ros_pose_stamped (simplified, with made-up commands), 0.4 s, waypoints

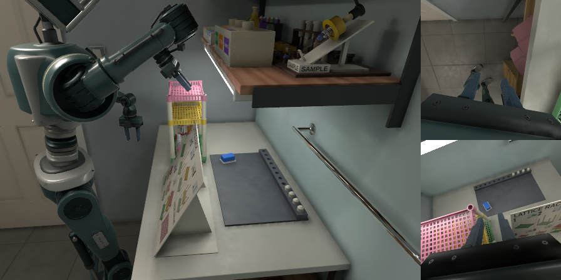R 461 -85 396, 53 -33 -78, -56 -83 -3, 31. L 331 270 62, 0 0 -100, 70 -71 0, 46. Base. Camera -88 -990 670, 53 73 -44, 81 -59 0
right_pose: {position: {x: 0.4606, y: -0.0850, z: 0.3956}, orientation: {x: 0.901, y: -0.282, z: 0.318, w: 0.084}}
right_gripper: {position: 0.0315}
left_pose: {position: {x: 0.3313, y: 0.2701, z: 0.0624}, orientation: {x: 0.925, y: 0.381, z: 0.001, w: 0.000}}
left_gripper: {position: 0.0457}
base: {forward: 0.0000, left: 0.0000, turn_left: 0.000}

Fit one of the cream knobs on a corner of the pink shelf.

right_pose: {position: {x: 0.4263, y: -0.1941, z: 0.3592}, orientation: {x: 0.859, y: -0.288, z: 0.408, w: 0.113}}
left_pose: {position: {x: 0.3313, y: 0.2702, z: 0.0620}, orientation: {x: 0.925, y: 0.381, z: 0.001, w: 0.000}}
base: {forward: 0.0000, left: -0.0002, turn_left: 0.000}
